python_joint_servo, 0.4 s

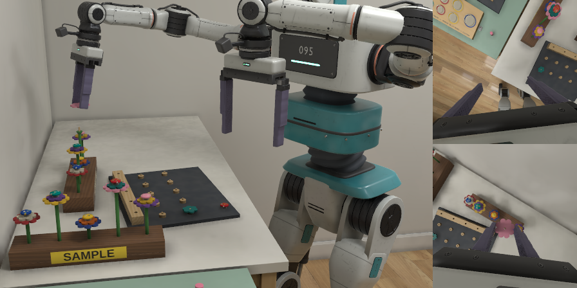R joints 111 59 -105 66 97 -85 12, 568 -486 247, 20 -1 -98, -9 -100 -1, 52. L joints 113 33 -96 95 -70 95 -108, 460 138 281, 0 0 -100, 17 -99 0, 128. Torso joints 380. Camera 1198 937 602, -60 -74 -30, -78 62 1
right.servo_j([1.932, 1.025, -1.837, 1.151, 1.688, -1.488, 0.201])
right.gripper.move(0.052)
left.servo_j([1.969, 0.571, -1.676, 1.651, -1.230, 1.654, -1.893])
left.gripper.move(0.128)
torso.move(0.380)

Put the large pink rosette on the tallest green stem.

right.servo_j([1.910, 1.009, -1.836, 1.113, 1.681, -1.465, 0.180])
right.gripper.move(0.042)
